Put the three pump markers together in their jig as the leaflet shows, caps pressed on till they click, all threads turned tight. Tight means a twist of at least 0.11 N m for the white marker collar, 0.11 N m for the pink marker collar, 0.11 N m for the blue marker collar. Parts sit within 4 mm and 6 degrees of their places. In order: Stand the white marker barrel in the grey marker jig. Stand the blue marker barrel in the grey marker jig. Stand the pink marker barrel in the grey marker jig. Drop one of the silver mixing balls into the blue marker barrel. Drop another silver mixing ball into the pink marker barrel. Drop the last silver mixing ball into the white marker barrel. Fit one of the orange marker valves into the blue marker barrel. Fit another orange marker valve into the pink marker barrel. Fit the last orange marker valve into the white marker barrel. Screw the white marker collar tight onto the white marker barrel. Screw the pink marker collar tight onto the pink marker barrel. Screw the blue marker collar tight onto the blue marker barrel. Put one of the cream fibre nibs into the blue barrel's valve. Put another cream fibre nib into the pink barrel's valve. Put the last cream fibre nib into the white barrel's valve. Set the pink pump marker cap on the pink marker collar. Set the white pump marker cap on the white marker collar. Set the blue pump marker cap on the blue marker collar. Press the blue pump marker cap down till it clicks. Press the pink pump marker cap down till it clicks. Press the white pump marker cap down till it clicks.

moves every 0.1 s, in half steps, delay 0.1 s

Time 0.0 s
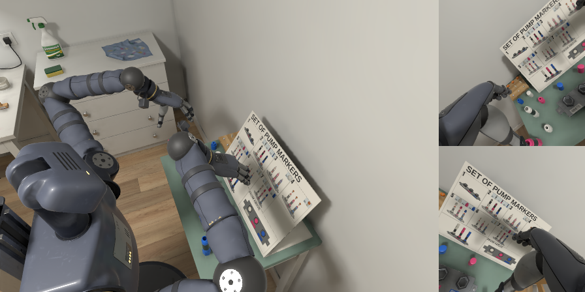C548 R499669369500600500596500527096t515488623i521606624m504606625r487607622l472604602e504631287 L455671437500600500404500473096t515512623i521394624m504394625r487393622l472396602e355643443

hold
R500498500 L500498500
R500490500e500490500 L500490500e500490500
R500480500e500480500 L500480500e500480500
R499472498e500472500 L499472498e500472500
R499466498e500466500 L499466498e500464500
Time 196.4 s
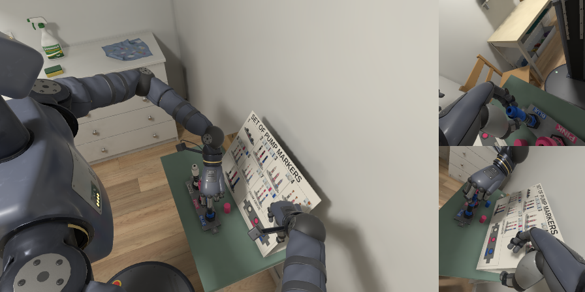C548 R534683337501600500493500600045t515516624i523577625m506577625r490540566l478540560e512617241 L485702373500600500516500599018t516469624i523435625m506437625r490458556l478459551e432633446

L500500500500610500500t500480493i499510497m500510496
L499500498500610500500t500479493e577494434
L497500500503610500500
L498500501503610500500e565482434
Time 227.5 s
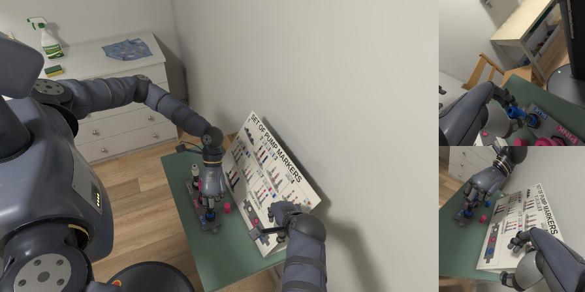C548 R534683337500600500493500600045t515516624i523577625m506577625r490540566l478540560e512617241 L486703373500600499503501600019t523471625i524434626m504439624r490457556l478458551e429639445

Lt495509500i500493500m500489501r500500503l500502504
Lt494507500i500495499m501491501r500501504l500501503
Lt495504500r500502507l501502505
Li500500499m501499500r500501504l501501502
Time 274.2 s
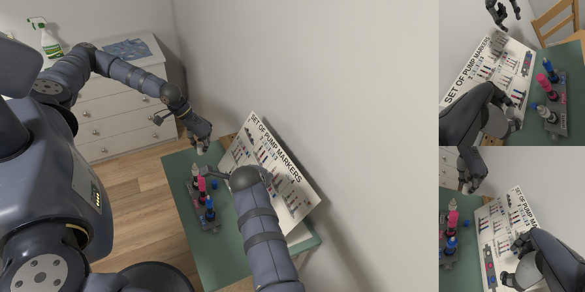C548 R516669358500600500536500593028t515517624i515577625m507543574r490540566l479539559e517616255 L477685416500600500414500551009t515470624i516437625m506455563r490458556l478458551e386617460

L476506457498516501500
L488514474
L495510488
L497504497
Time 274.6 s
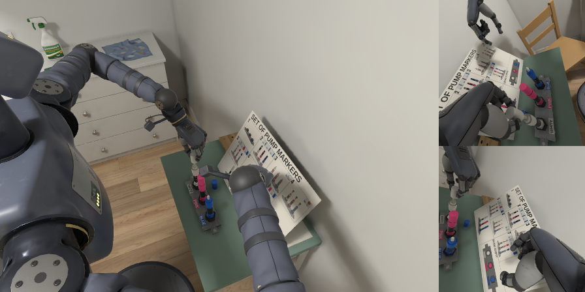C548 R516668358500600500536500593028t515517624i515577625m507543574r490540566l479539559e517616255 L472686408500600500420500559009t515470624i516437625m506455563r490457556l478458551e386618460

hold
L500500500
hold
L500506500
L498512501
L498518501
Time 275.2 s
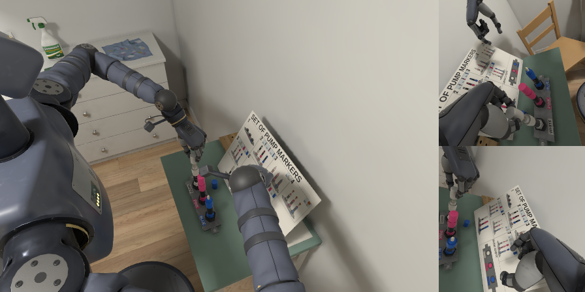C548 R516668358500600500536500593028t515517624i515577625m507543574r490540566l479539559e517616255 L472687408500600500419500559009t515470624i516437625m506455563r490457556l478458551e386618460

L500518500
L500518500
L500514500
L500510500
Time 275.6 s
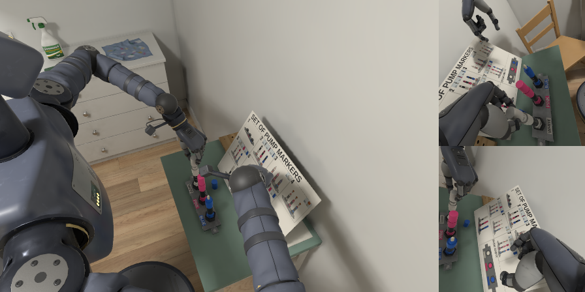C548 R516668358500600500536500593028t515517624i515577625m507543574r490540566l479539559e517616255 L472691408500600500419500559009t515470624i516437625m506455563r490457556l478458551e387620460

L500508500
L500508500
L500506500
L500506500
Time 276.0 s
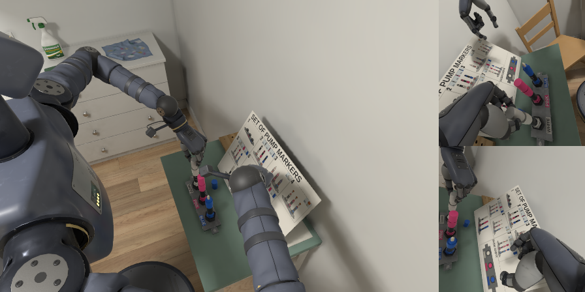C548 R516668358500600500536500593028t515517624i515577625m507543574r490540566l479539559e517616255 L472693408500600500419500559009t515470624i516437625m506455563r490457556l478458551e387620460

L499506498
L499506498
L500506500
hold
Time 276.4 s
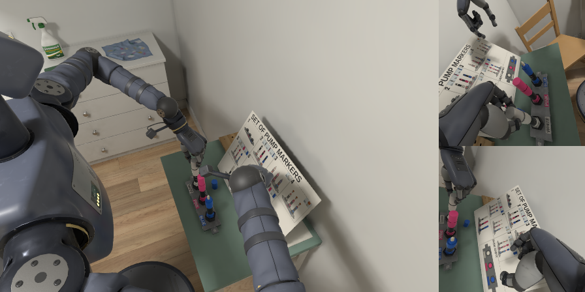C548 R516668358500600500536500593028t515517624i515577625m507543574r490540566l479539559e517616255 L472694408500600500419500559009t515470624i516437625m506455563r490457556l478458551e387621460

hold
hold
L500500500t502492498i501508498
L500502500t500499500i500501500
Lt500502500i500499500
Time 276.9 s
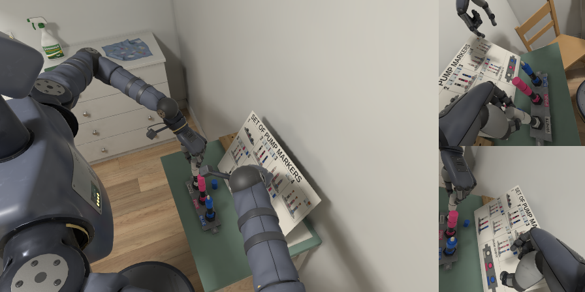C548 R516668358500600500536500593028t515517624i515577625m507543574r490540566l479539559e517616255 L472695408500600500419500559009t516470624i516437625m506455563r490457556l478458551e387621460

L500500500t499503500i500497500
Lt500503500i500496500
L500498500t500507500i500492500m500501503r500501502l500501501
L500494500t500509500i500490500m500501506r501504504l501503503
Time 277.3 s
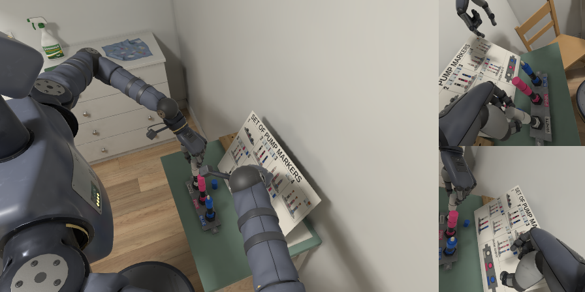C548 R516668358500600500536500593028t515517624i515577625m507543574r490540566l479539559e517616255 L472695408500600500419500559014t515473624i516434626m506455563r490457556l478458551e387621460

L500490500m500500506r500501505l501502506
L499476498m500500506r500501503l501502505
L501464502m500500505r500499504l500500502
L513474515500504500500m500500504r500499503l500500502
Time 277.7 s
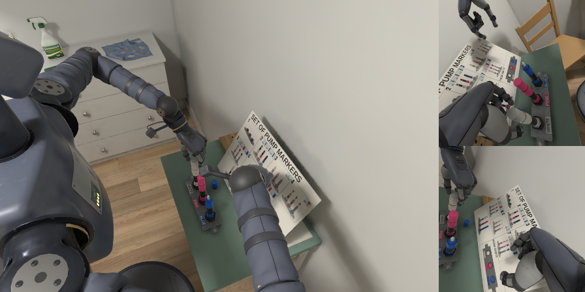C548 R516669358500600500536500593028t515517624i515577625m507543574r490540566l479539559e517616255 L472692408500600500419500559026t515482624i516424626m506456570r490459561l479461556e387620460

L526496528500508500500r500499503
L538536528500512500500r500500502l501501502
L543570519500514500500m500500501l500500502
L542586503500512500500r500501501l500500502e559542489
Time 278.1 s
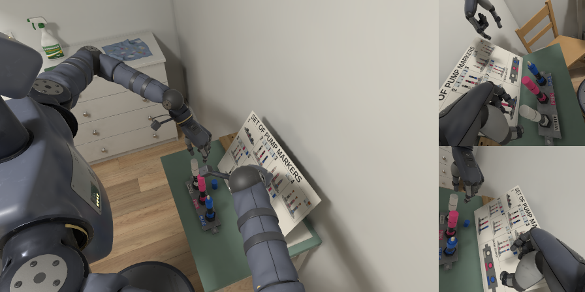C548 R516668357500600500536500593028t515517624i515577625m507543574r490540566l479539559e517616255 L477692412500600500423500564027t515482624i516424626m506456573r490458564l478461558e390621460

L541584489500510500500r500501501e561542485
L536574480502510499500e555542482
L527562477502508499500r500501501
L521544479
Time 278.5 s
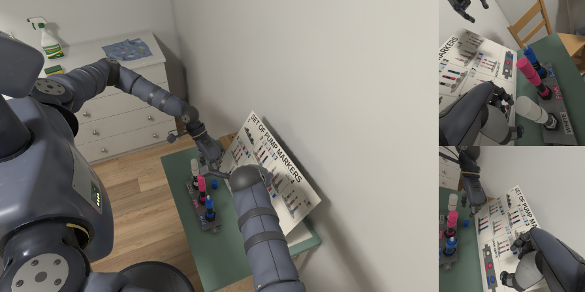C548 R516668358500600500536500593028t515517624i515577625m507543574r490540566l479539559e517616255 L486710411500600500429500570027t515482624i516424626m506456574r490459565l478461560e403630456

L515528484500502500500
L506516492
hold
hold
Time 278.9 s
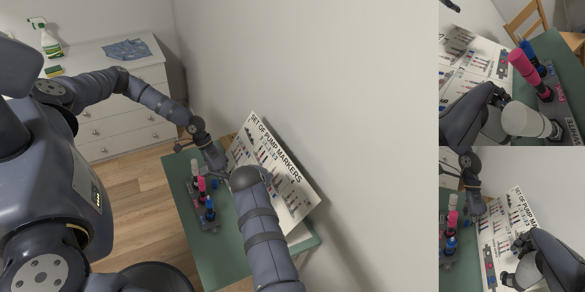C548 R516669358500600500536500593028t515517624i515577625m507543574r490540566l479539559e517616255 L489718407499600500430500572027t515482624i516424626m506456574r490460566l478461560e408635454

hold
hold
L500512500502502499500t500496500i500505500
L500528500t500495500
L499536498i499505500
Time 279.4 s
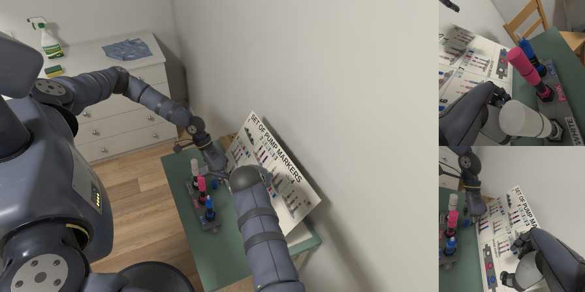C548 R516668358500600500536500593028t515517624i515577625m507543574r490540566l479539559e517616255 L489719408500600500431500572026t515482624i516425626m506456574r490460566l478461560e408636453

L499536498t499496500i499506500
L500528500t500496500i500506500
L500518500t500496500i500506500
L500508500t500495500i500507500
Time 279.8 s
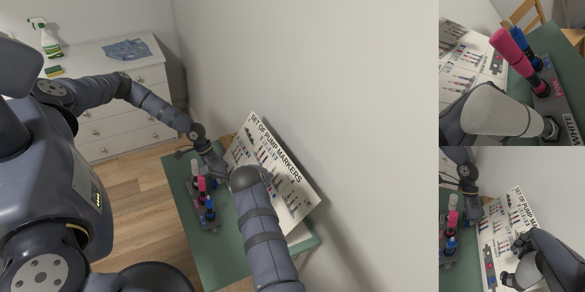C548 R516669358500600500536500593028t515517624i515577625m507543574r490540566l479539559e517616255 L489726407500600500431500572017t515476624i515432626m507456574r490460566l478461560e410640451

Lt500495500i500506500
Lt500495500i501507500
Lt500496499i501506498l501500499
Lt501490497i502511496m500500497r500499498l501500498
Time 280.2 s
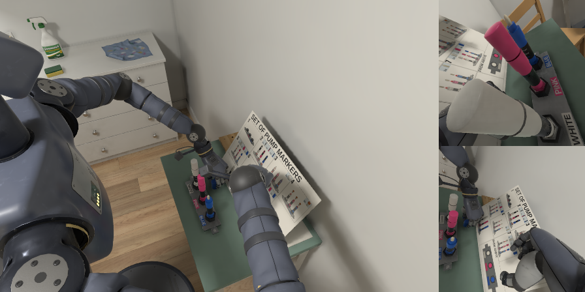C548 R516668358500600500536500593028t515517624i515577625m507543574r490540566l479539559e517616255 L489727407500600500431500572011t515473625i515438626m507456574r490460566l478461560e410640451

L500496500t502484495i503516494r500500497l501500497
L500480500t501483495m500500497r500500497
L502458496t501483495i502516494m500500497r500500497l501500497
L507434484m500500497r500500497
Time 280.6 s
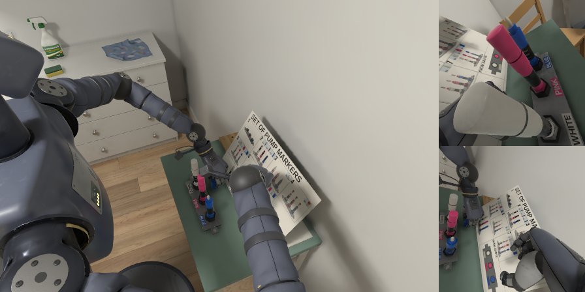C548 R516669358500600500536500593028t515517624i515577625m507543574r490540566l479539559e517616255 L489725407500600500431500572009t515472624i516439626m507456571r490460563l479461557e409639451

L514418470t502483495m500500497r500500497l500500498e507464515
L519412457m500500497r500500497l500500498e518466511
L521416448498500501500e524472506
L516418439m500500497r500499497l500499498
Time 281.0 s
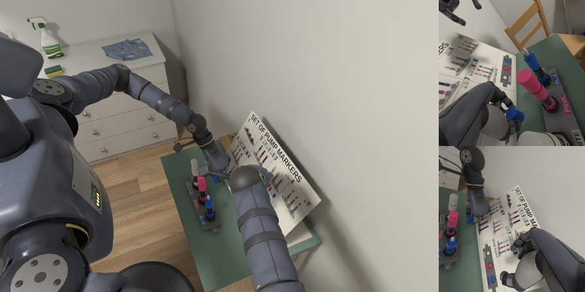C548 R516669358500600500536500593028t515517624i515577625m507543574r490540566l479539559e517616255 L492709402501600501431500572009t515472624i515439625m507456568r490460560l479461554e411633454

L511420436
L495428430m500500497l500499498
L482438426
L469456430m500499498r499499499l500499499
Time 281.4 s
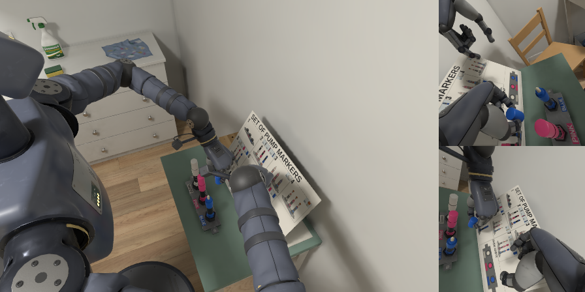C548 R516669358500600500536500593028t515517624i515577625m507543574r490540566l479539559e517616255 L494691387500600500431500572009t515472624i515439625m507456565r490459557l479460552e417629454

L464474439
L469496458
L479510473r500498499
L490510488
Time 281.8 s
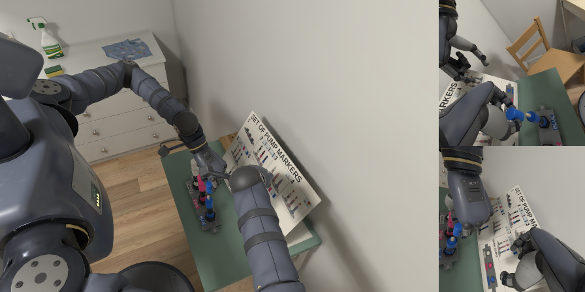C548 R516668357500600500536500593028t515517624i515577625m507543574r490540566l479539559e517616255 L487685375500600500431500572010t515472624i515439625m507455563r490459556l478459551e419630453

L497504497
hold
hold
L502506499
L503514497
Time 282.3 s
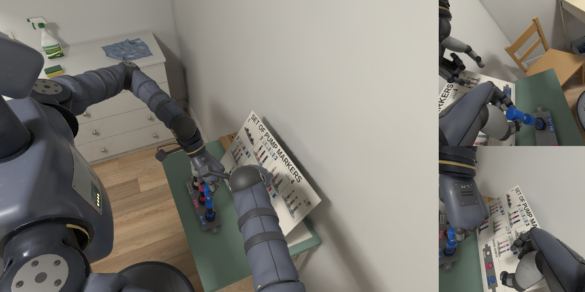C548 R516669358500600500536500593028t515517624i515577625m507543574r490540566l479539559e517616255 L485687373500600500431500572010t515472624i515439625m507455563r490457556l478459551e419631453

L502518499
L500518500
L499518498
L499514498
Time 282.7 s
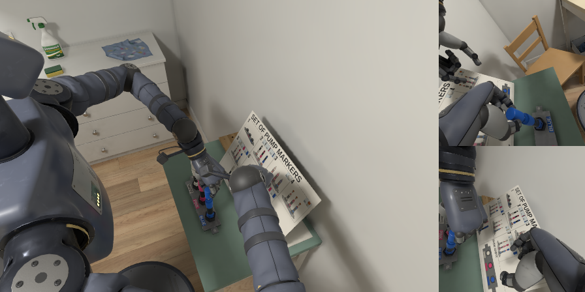C548 R516669358500600500536500593028t515517624i515577625m507543574r490540566l479539559e517616255 L486690373500600500431500572010t515472624i515439625m507455563r490457556l478459551e419633452

L500510500
L501508502
L500506500t503483496i503516495
L500506500
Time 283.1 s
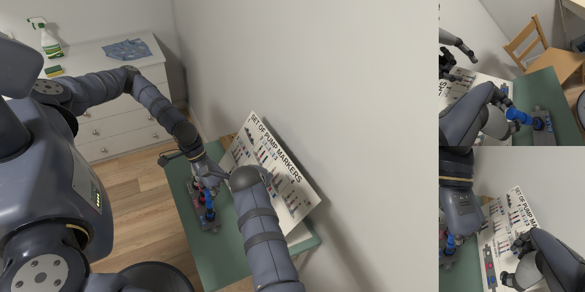C548 R516668358500600500536500593028t515517624i515577625m507543574r490540566l479539559e517616254 L486693373500600500431500572010t515472624i515439625m507455563r490457556l478459551e419634451

L500506500
L500506500
L499506498
L499506498
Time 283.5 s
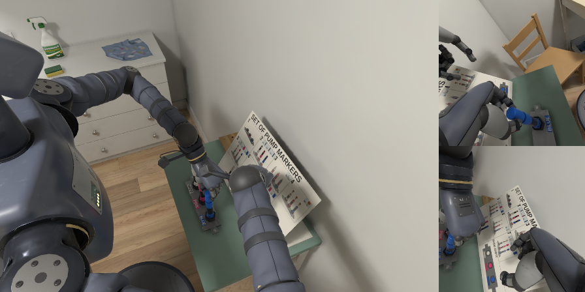C548 R516668358500600500536500593028t515517624i515577625m507543574r490540566l479539559e517616255 L486694373500600500431500572009t516471625i516439626m507455563r490457556l478459551e419634451

hold
hold
hold
Rt505502501i500504500m500500501
Rt528515499i501519499m499499515r500499505l500500501
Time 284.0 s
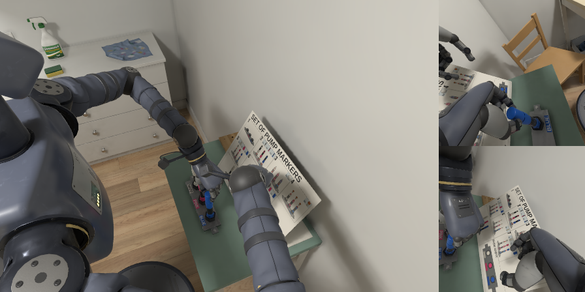C548 R516668358500600500536500593028t515517624i515577625m507543574r490540566l479539559e517616255 L486695372500600500431500572009t516471625i516439626m507455563r490457556l478459551e419635451

Rt549537487i505540492m497528545r498509535l499500516
Rt547557469i509556476m497581544r493552553l492521540
Rt520565456i509541477m499601513r492596529l483565536
Rt492553462i507521484m501575485r495587499l481579509
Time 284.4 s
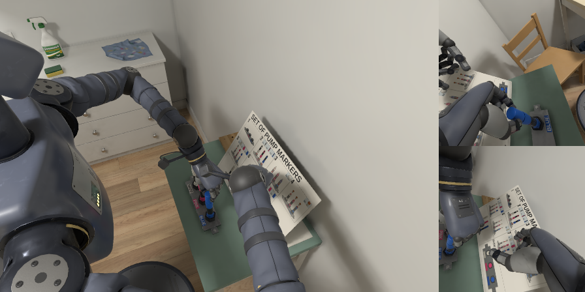C548 R516669358500600500536500593030t565551612i520618617m504573622r488551605l478541580e517616255 L486695372500600500431500572009t516471625i516439626m507455563r490457556l478459551e419635451

Rt485529479i503508492r499548482l487558485
Rt491509495i500500501m500506495r501513491l497522485 L500500500
Rt497493507i494478518m499478513r501494504l500504496
Rt493478513i491445528m499431514r502454517l502481512
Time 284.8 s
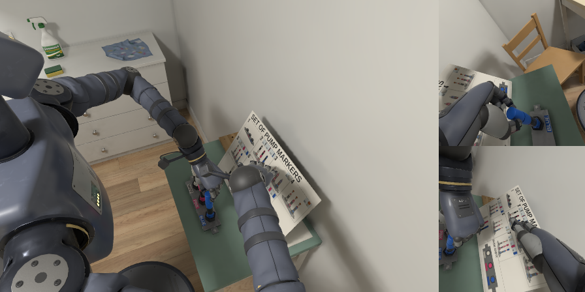C548 R516668358500600500536500593027t559602576i526641600m504647608r483638604l459620589e517616255 L486695373500600500431500572009t516471625i516439626m507455563r490457556l478459551e419635451

Rt482465511i492422520m501405480r505413495l511439511
Rt470457500i498433506m503427454r506417457l517423482
Rt473465493m502468456r505454451l514445461
Rt481478492i501487497m501494480
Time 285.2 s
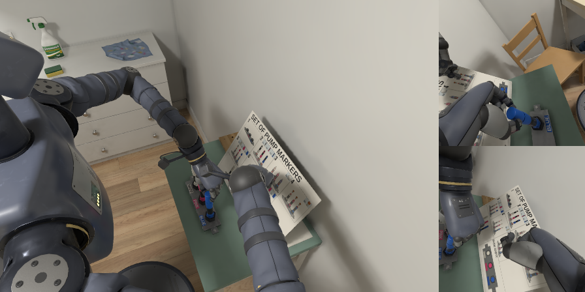C548 R516669358500600500536500593000t541568588i516563628m505549596r488550599l468558598e517616255 L486695373500600500431500572009t516471625i516439626m507455563r490457556l478459551e419635451

Rt493492496i500498499m500499494r501499492l503498486
Ri500498500m500500498r500500494l501500494
Rt498497499l500500495 Lt501492498i501509497
Ri500498500m500500499 L500502500t500499500i500501500
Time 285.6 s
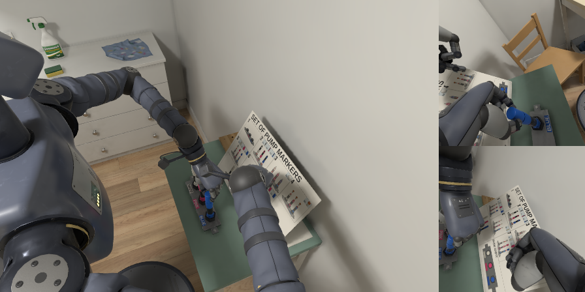C548 R516668358500600500536500593000t524547581i517551625m506543575r490540569l478538563e517616254 L486695373500600500431500572009t516471625i516439626m507455563r490457556l478459551e419635451

Ri500498499 Lt500501500i500498500
Lt500502500i500497500
Lt500504500i500497500
L500500500t500508500i500491500m500501503r500501502l500501502
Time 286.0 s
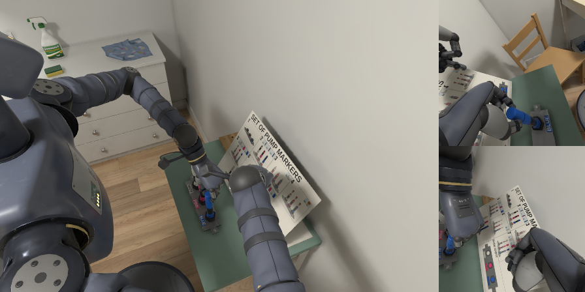C548 R516668358500600500536500593000t521544580i518546624m506543574r490540566l478538559e517616254 L486695373500600500431500572013t516473625i516436626m507455563r490457556l478459551e419635451

Ri499502501 L500496500t499511499i499487499m500501506r500503503l501503503
L500492500t499507499i499490499r500501505l501502505
L500484500m499500506r500501503
L500468500m499500505r500500502
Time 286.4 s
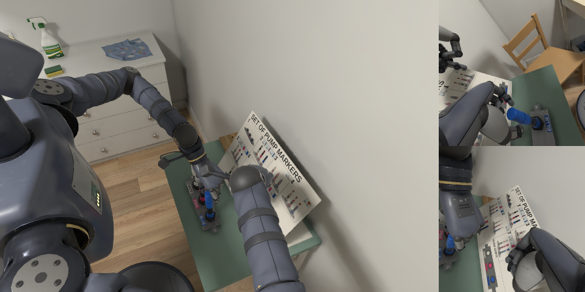C548 R516669358500600500536500593000t521544580i517547624m506543574r490540566l478538559e517616255 L486695373500600500431500572028t515483624i515424625m507456568r490459559l479461554e419635451

L492454512m500501505r500500502l500500502e493470514
L478448532r500500502e470456526
R490504503504496502500 L465454554r500500502l500500502
R475512511511492501500 L455470570r500500502
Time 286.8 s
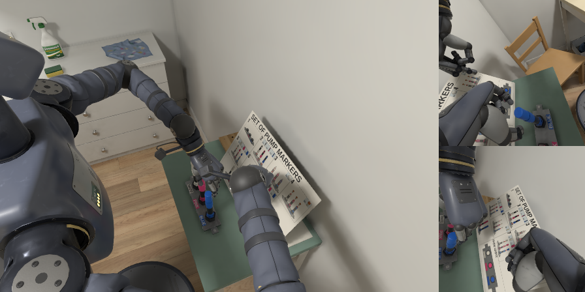C548 R516669357500600500536500593000t521544580i517548624m506543574r490540566l478538559e517616254 L484686376500600500431500572029t515484624i515423625m506457574r490459562l478461557e416629454

R457524518520486499500 L450486580r500500502l500500502
R440536525527480498500 L448494581r500500502
R427542528527478501500 L448496581
R422544532525482502500 L448496581r500501501
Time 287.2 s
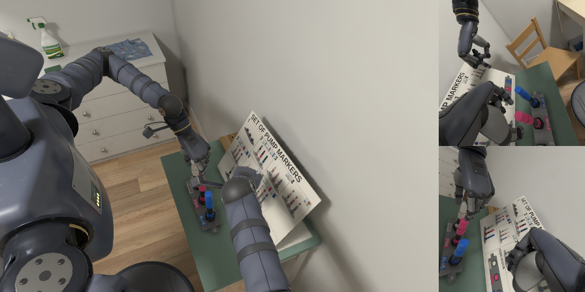C548 R507674362500599514526487596000t521544580i517548624m506543574r490540566l478538559e515623252 L473681393500600500431500572029t515484624i515423625m507457574r490459565l478461559e397620460

R426542534521486503500 L450496583l501500500
R434538530517488501500 L448498584
R447532524514490501500 L447498582
R463524516510492502500 L448498581
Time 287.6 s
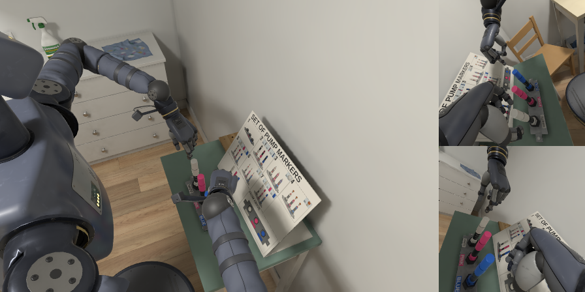C548 R491682370496596529515472595000t521544580i517548624m506543574r490540566l478538559e511637255 L462680411500600500431500572029t515484624i515423625m507457574r490460566l479461560e377612460

R479514510506496500500 L453500574
L460506564
L469512550
L479518534
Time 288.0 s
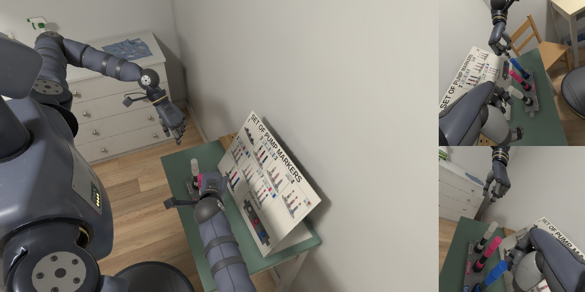C548 R486686373495594534512467594000t521544580i517548624m506543574r490540566l478538559e508642256 L452680427500600500431501572029t515484624i515423625m507457574r490460566l479461560e364605457

L489516518
hold
hold
hold
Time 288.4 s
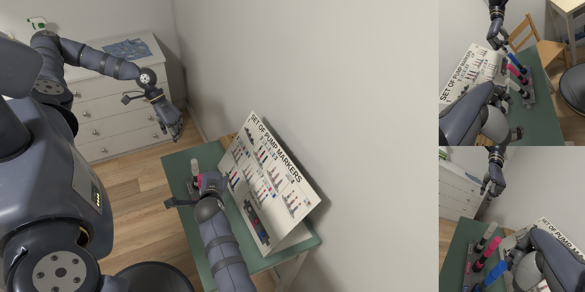C548 R486686373495594534512467594000t521544580i517548624m506543574r490540566l478538559e508642256 L449683432500600500431500572029t515484624i515423625m507457574r490460566l479461560e362604456

hold
R499508498
R499516498
R499518498
